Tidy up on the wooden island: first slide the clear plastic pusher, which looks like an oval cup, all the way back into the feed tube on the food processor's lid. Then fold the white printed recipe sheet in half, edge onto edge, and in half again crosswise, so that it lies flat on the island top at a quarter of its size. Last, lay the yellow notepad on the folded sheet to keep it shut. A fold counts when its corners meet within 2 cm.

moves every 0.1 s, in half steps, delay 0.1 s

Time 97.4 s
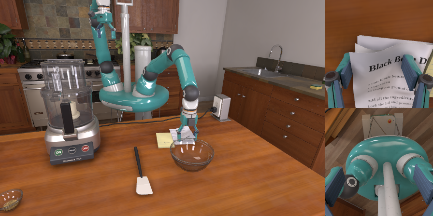C522 R419510532500600500410500544096e390484589 L534620447501600500402501482066e518524506

L499504501501500496496
L499504501
L499504501501500499497
hold
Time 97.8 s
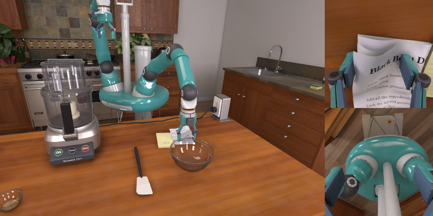C522 R419510532500600500410500544096e390484589 L534619447502600500402502482060e518523506

L499504501501500499495
hold
L499504501
hold
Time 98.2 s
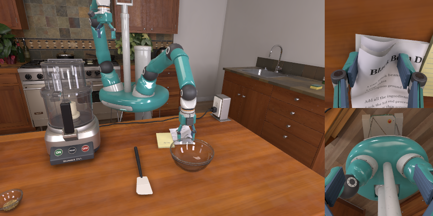C522 R419510532500600500410500544096e390484589 L533619447502600500402502482056e518523506

hold
hold
L499504501501500499497
hold
hold
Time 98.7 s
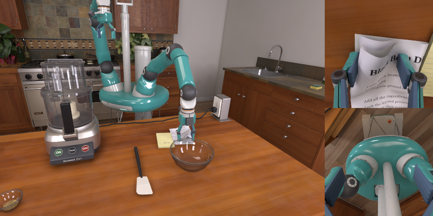C522 R419510532500600500410500544096e390484589 L533619447502600500402502482055e517523506

L501504501
L501504501500500503500
L501506501499500507500
L501504501499500507500
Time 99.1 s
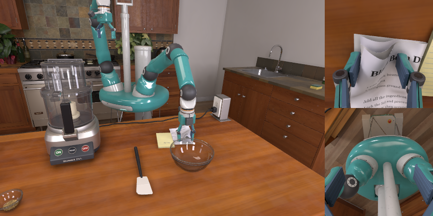C522 R419510532500600500410500544096e390484589 L533619447501600500402501482053e518523506

L501502501499500507500
L501502501499500510500
L501502501499502510500
hold
